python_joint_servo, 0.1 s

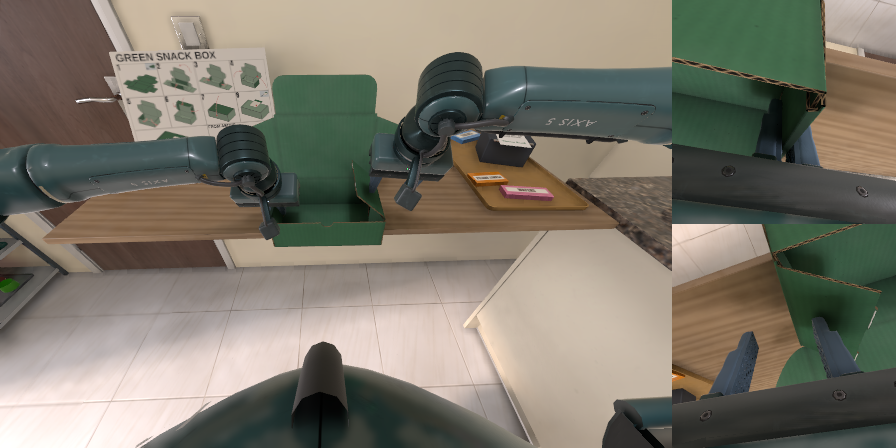R joints 111 41 -97 117 -101 79 -98, 480 -122 1009, 50 5 -86, 5 100 9, 53. L joints 95 35 -93 110 -117 80 -103, 516 101 936, 52 -1 -86, 2 100 0, 6. Torso joints 327. Base. Camera 111 -4 1261, 73 -3 -68, -5 -100 0
right.servo_j([1.938, 0.717, -1.697, 2.047, -1.771, 1.374, -1.708])
right.gripper.move(0.053)
left.servo_j([1.650, 0.608, -1.629, 1.928, -2.042, 1.398, -1.792])
left.gripper.move(0.006)
torso.move(0.327)
base.move(0.000, 0.000, 0.000)

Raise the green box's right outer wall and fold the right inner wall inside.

right.servo_j([1.942, 0.614, -1.735, 2.006, -1.803, 1.394, -1.664])
right.gripper.move(0.054)
left.servo_j([1.638, 0.606, -1.637, 1.924, -2.048, 1.389, -1.789])
left.gripper.move(0.000)
